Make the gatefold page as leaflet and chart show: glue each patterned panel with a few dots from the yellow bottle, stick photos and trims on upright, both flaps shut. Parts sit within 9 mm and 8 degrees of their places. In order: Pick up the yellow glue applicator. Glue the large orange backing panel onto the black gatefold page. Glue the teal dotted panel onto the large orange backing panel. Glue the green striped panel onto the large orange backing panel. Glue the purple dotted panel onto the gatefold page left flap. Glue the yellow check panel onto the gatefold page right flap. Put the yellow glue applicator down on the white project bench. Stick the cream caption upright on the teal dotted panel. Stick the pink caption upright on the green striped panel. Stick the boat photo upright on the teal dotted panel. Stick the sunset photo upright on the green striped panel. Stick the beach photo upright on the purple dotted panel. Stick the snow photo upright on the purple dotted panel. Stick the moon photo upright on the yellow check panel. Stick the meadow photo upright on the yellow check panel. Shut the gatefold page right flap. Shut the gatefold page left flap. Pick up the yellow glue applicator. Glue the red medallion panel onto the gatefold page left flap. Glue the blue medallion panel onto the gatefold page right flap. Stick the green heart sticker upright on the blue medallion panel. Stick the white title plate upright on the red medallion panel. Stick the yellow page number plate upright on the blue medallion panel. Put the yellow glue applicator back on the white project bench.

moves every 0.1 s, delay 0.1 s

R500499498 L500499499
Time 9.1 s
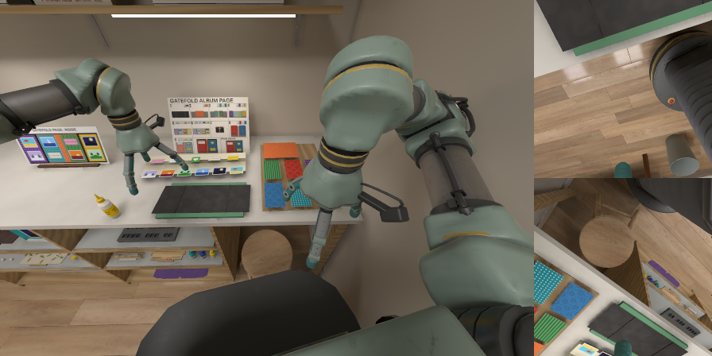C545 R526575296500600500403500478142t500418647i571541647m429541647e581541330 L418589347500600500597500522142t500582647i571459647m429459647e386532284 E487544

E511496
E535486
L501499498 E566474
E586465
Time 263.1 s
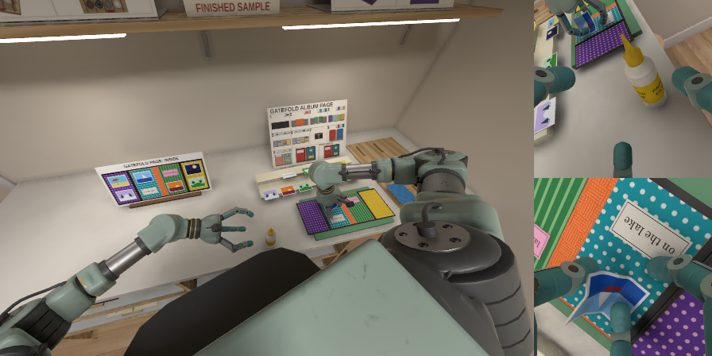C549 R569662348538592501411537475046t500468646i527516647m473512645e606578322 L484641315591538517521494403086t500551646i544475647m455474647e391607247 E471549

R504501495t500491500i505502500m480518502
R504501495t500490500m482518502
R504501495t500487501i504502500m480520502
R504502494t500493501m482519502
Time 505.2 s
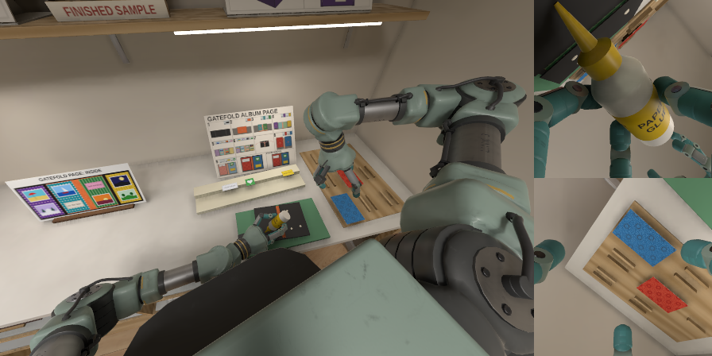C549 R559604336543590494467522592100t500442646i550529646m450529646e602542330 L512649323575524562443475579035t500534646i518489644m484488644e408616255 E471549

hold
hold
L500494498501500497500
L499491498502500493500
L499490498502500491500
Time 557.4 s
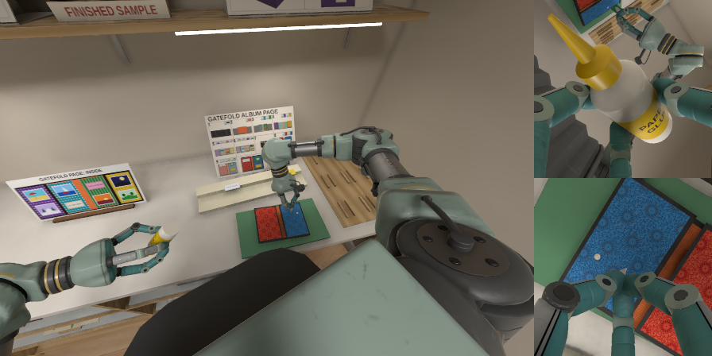C549 R524652344528591468405521476000t500494647i502503645m492505645e571577342 L438607289580534548452488587035t500534646i518489644m483487644e393622200 E471549

R497500498t500498499i501501499m499501499
R497499498t500500499i499500500m501500500
R497499498t500499500i500501500m499500500
R497500498t500495500i505503500m496502500
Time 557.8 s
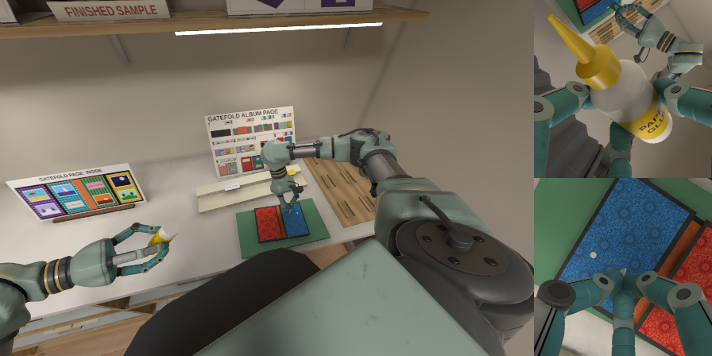C549 R522652344528591469405521476000t500492646i503504645m492505645e570578342 L438607289580534548452488587035t500534646i518489644m483487644e393622200 E471549

R497500498t500487500i511505501m489506501
R497500498t500491500i508502501m494503501
R497499498t500486500i511504502m490505502
R498499498i507503501m495503501
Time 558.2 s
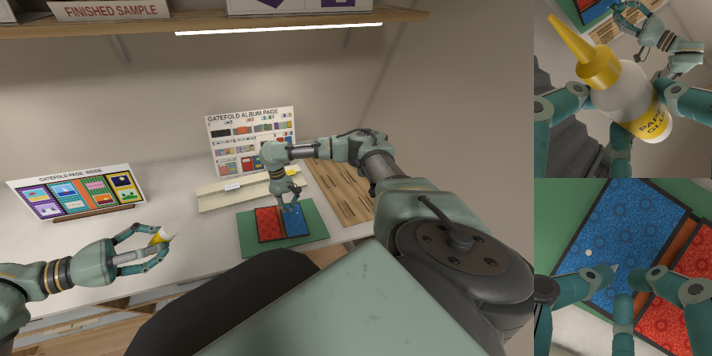C549 R521653343528591469405521476023t500478646i514508646m482510646e569578342 L438607289580534548452488587035t500534646i518489644m483487644e393622200 E471549

R498499498t500489499i508504501m495503501
R497499498t500491499i507504500
R497499498i506503500m498501500
R497499498m498501500
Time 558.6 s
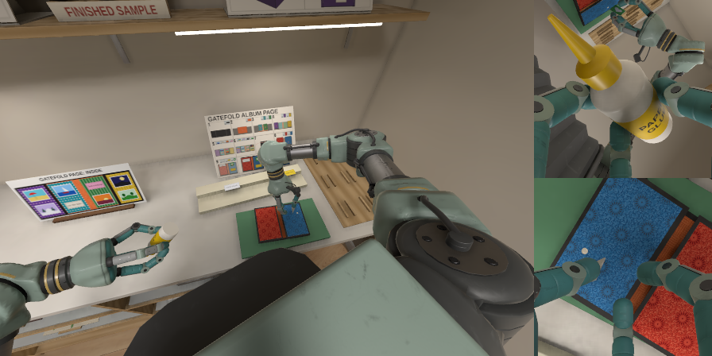C549 R520653343528591469405521476037t500468645i521512646m479512647e568578343 L438607289580534548452488587035t500534646i518489644m483487644e393622200 E471549

Rt500500501
R499499499t500502501
Rt500503501
Rt500504501
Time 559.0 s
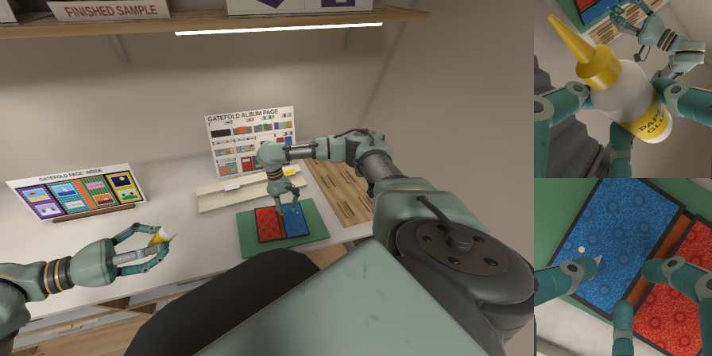C549 R519653343528591469405521476039t500469646i523513646m478513647e568578343 L438607289581534548452488587035t500534646i518489644m483487644e393622200 E471549

Rt500504500
hold
Rt500503500
hold
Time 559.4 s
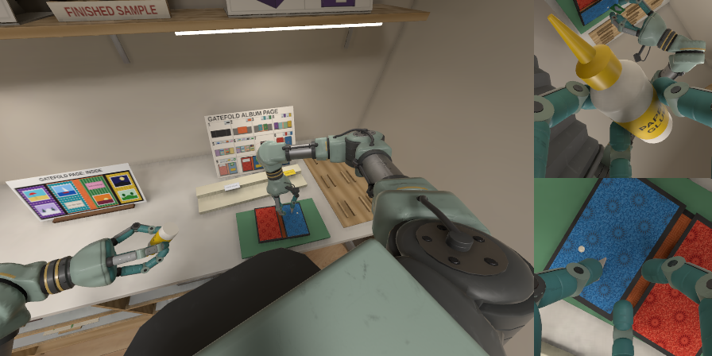C549 R519653343528591469405521476036t500473647i523513646m477513647e568578343 L438607289581534548452488587035t500534646i518489644m483487644e393622200 E471549

hold
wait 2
R501496499
R501492499500500501500
R502490499501499504500
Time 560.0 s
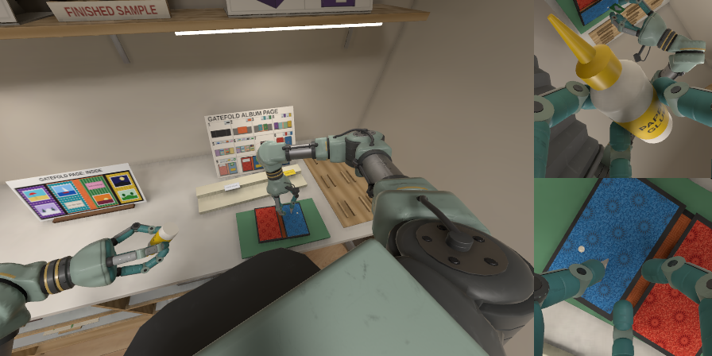C549 R520652343528591468405521476035t500475647i523513646m477513647e568578343 L438607289581534548452488587035t500534646i518489644m483487644e393622200 E471549

R502490498501499508500
R504493498501498511500
R504494497501498513500t500499500
R505496497501498515500
